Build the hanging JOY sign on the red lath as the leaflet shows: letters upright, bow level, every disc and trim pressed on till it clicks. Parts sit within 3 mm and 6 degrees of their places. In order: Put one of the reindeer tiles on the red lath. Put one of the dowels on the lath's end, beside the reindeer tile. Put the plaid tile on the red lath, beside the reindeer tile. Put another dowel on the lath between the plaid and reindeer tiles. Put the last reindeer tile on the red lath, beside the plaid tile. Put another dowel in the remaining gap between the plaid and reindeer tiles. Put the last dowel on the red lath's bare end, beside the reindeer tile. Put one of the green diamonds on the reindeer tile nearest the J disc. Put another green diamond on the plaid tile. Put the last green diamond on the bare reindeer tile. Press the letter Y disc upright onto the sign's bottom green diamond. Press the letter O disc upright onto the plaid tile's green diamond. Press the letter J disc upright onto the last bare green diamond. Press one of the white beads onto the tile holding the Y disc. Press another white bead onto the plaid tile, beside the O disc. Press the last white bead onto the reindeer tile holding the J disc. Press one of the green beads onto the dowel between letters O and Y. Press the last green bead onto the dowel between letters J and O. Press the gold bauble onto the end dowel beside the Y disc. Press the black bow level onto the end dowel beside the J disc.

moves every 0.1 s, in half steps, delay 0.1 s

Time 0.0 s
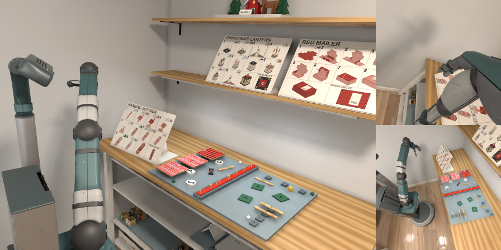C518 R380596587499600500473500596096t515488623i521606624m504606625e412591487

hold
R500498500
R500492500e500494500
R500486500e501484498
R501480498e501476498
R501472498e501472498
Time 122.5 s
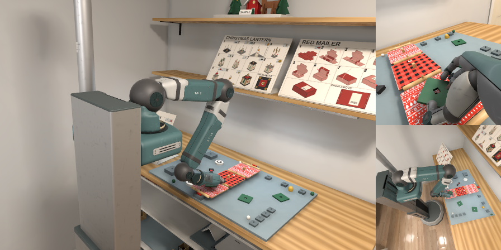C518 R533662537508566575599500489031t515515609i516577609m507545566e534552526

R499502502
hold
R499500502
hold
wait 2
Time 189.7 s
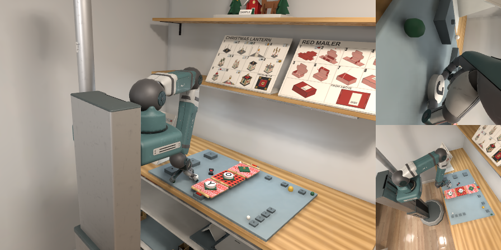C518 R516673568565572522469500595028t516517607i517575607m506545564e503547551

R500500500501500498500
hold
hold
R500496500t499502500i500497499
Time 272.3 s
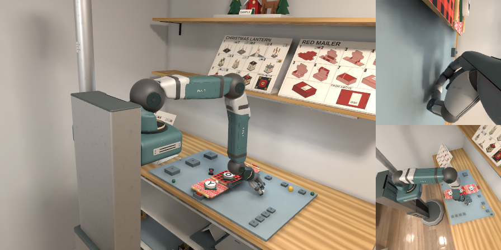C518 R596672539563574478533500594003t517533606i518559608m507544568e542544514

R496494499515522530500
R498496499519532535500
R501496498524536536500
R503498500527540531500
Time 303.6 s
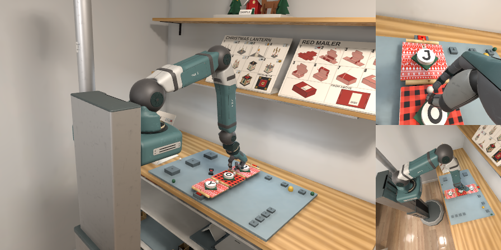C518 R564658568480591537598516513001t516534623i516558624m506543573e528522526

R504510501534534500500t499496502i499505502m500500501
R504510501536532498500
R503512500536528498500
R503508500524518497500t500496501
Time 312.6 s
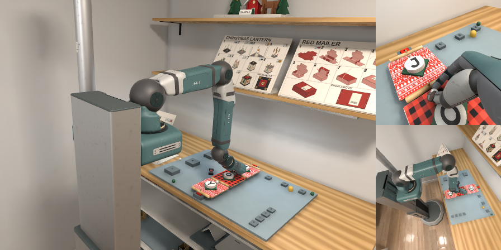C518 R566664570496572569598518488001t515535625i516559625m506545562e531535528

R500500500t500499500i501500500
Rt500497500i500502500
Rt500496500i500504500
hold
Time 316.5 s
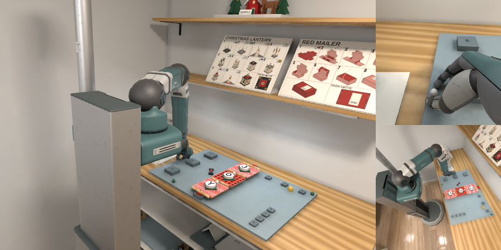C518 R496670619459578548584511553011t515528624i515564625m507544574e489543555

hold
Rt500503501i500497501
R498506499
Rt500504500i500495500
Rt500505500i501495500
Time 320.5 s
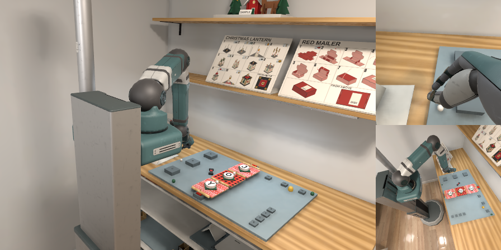C518 R496654619459578548584512553001t515536624i516559626m506544575e488528552

Rt500467502i498535501
Rt501464499i498538498
Rt501472497i500527496
Rt500482496i501515496
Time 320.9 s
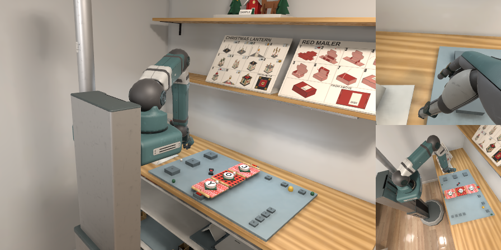C518 R496654619459578548584512553058t515498626i514599625m506544575e488528552

Rt500489497i502507498
Ri501503500
hold
Rt500499500i500500501
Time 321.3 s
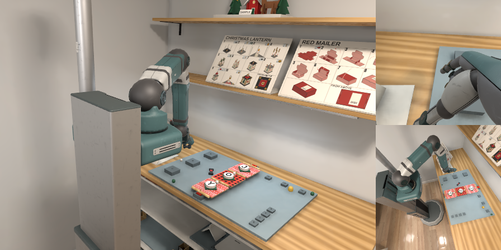C518 R496654619459578548584512553072t515488623i515605624m506544575e488528552

R500498500497498498500t500510502i500495502
R500496503484484489500t500517500i500489501
R503494507470470479500i500484497
R504494508464460475500t500510494i500488495
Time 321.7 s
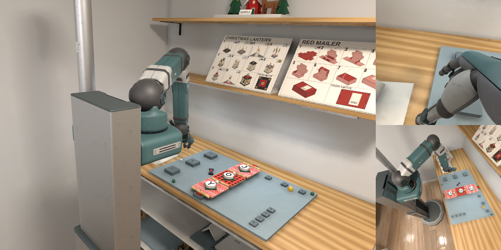C518 R496654619461585535579512560050t515503624i515592625m506544575e488525552

R506494509465456473500t500510489i500488485
R505498506471452472500t501511484i501489485
R504498505475450473500t501511488i501490489
R504500505478448472500t501512493i501490496
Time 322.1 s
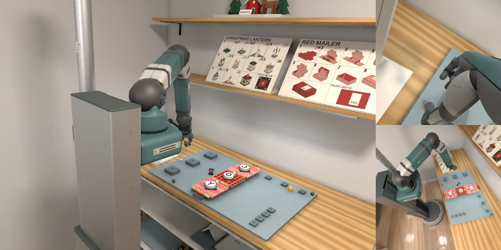C518 R498654619473596504558513580029t517516609i516577608m506544575e488523551

R504500505482446473500t501510497
R502504504488446472500t500504499i501495500
R502504504491444472500i501496500
R502506501493444471500i500497500
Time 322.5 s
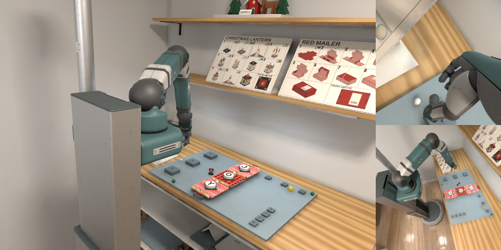C518 R499655619495599487526514596017t517524606i517569608m506544575e487524552

R503508500496446471500t500502500
R501510498502446470500t500501500
R501510498506446467500t500503499i500496498m500500499
R501514498507448466500t500502500i500500499m500500499
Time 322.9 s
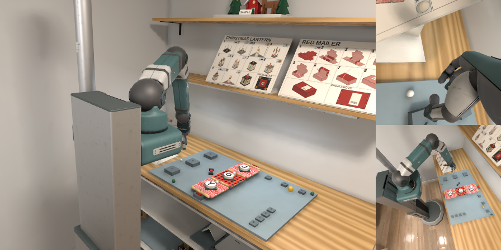C518 R501657619522597491490512599015t517525606i517566607m506544574e486526552

R501518496510450465500t500503499i500497499
R502530494514454463500t501501500i500502501m500500501
R502538494517458465500
R501526496512474476500t500499501
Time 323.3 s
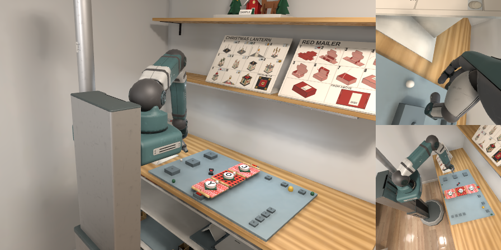C518 R502662619546588510461510591012t517527606i518566607m506544574e485530554

R500510497
hold
hold
R490524493500498500500
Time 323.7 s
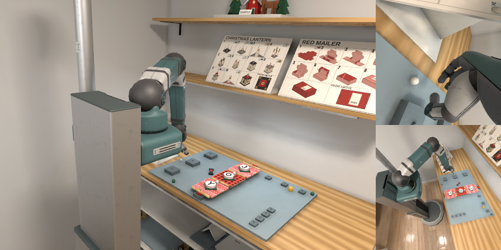C518 R502663619549586514457510590013t517527607i518567608m506544575e485532554

R480544486
R482546487500498500500
R492532497
R498526499
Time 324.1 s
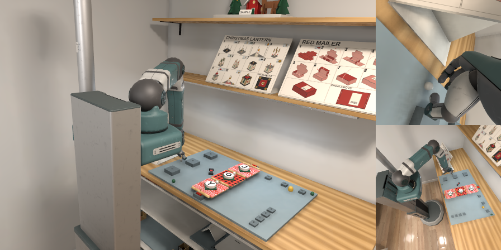C518 R499671617549586515456510589014t517527607i518567608m506544575e483538556

R500524500
R500516500
hold
R498504503
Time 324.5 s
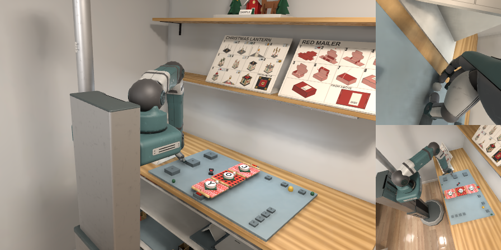C518 R499674617549586515456510589013t518527606i518567607m506544575e484541556

hold
Rt499505500i500495501
Ri501490501
Ri500496501
Ri501495500
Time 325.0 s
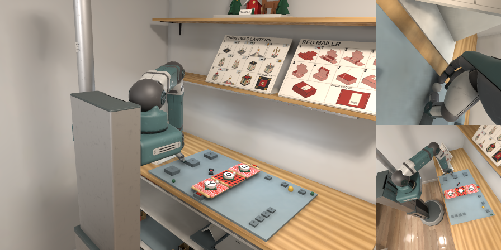C518 R499674617549586515456509589008t519530607i518562608m506544575e484541556

Rt499502500i501495500
Rt499502500
Rt499503500
Ri500499499
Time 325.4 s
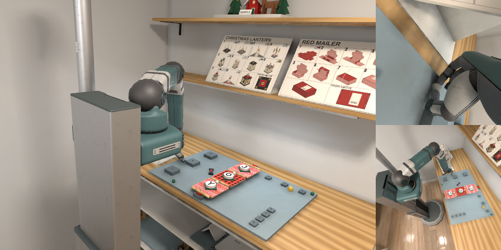C518 R499674618549586515456509589004t519532607i518560609m506544575e484541556

Rt499501499i500497498m500500499
Rt500502498i501495497m500500497
hold
Rt500503498i501495498m500500497
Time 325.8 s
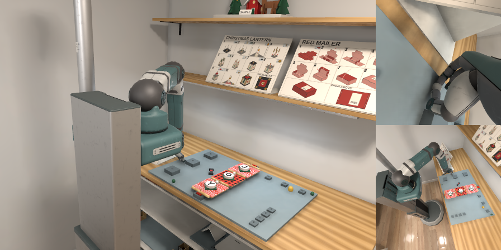C518 R499674618549586515456509589003t518533606i518559607m506544573e484541556

Rt500503499m500500497
Rm500500497
hold
Rm500500497
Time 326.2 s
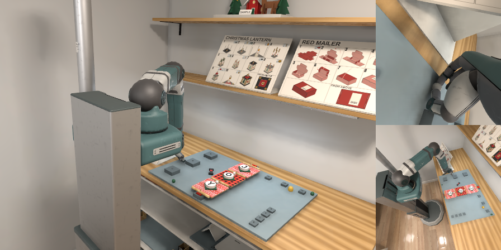C518 R499674618549586515456509589003t519534606i518559607m506544569e483541556

hold
Rm500500497
hold
R501502498m500500497
R501496498
R501486498
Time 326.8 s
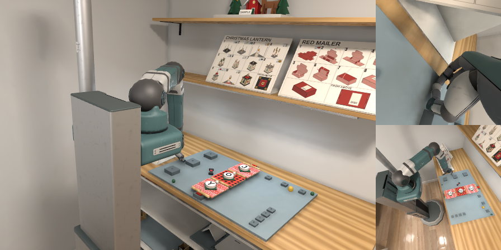C518 R499674618549586515456509589003t518534606i518559608m506544564e483541556

R501474498m500501499
R509464497500502500500
R544456489500508500500
R583452482500516500500
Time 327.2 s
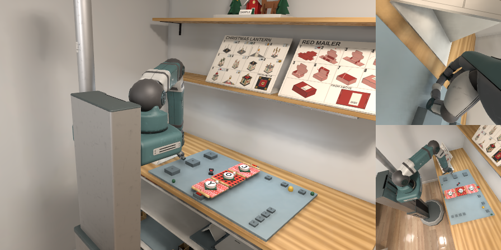C518 R500668617549586515457510590003t519534606i518559608m506545563e485535555

R610462475500522500500
R620474472500524500500
R623484471500524500500
R624486472500524500500
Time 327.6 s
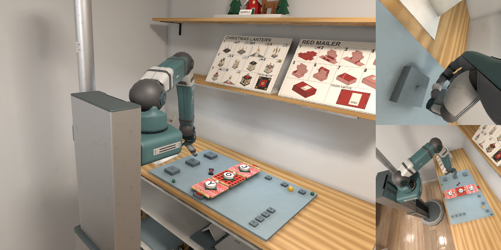C518 R522661612551586507471509595003t519534606i518559608m506545563e498530550

R625492471498522499500
R625494471498522499500
R624496469500522500500
R625496471500522500500
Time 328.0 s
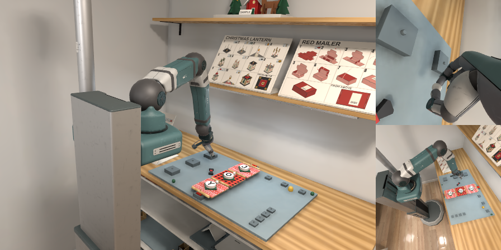C518 R547660606551586498486510599003t519534606i518559608m506545563e510531544

R625496471500522500500
R624500469500520500500
R624502469501520498500
R621506470501518498500
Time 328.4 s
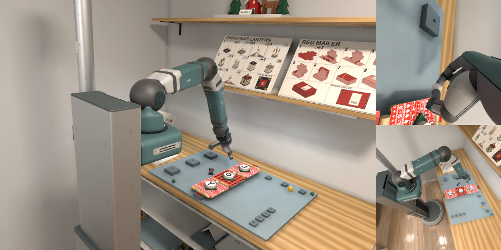C518 R572659600550586490502510599003t519534606i518559608m506545563e521536538

R600516475500516500500
R577524481500512500500
R542520488
hold
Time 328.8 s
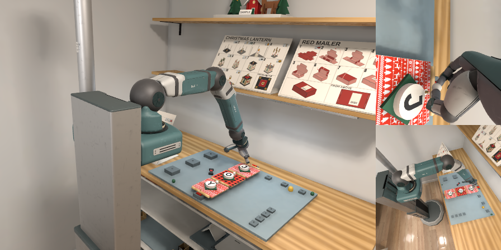C518 R591663595548586485512510599003t519534606i518559608m506545563e527545534

R501500498
hold
hold
hold
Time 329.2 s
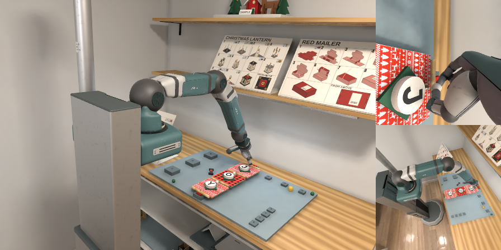C518 R592663595549586485512510599003t519534606i518559608m506545563e527545534

R500502500
R501506498
R501510498
R500510500
R500512500
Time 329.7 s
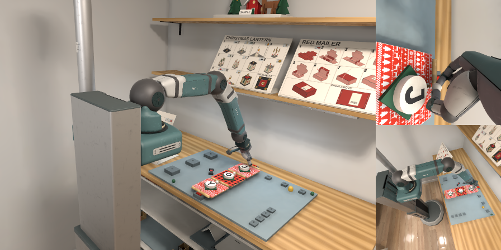C518 R592665595549586485512510599003t519534606i518559608m506545563e527547534

R500512500
hold
R500504500
hold
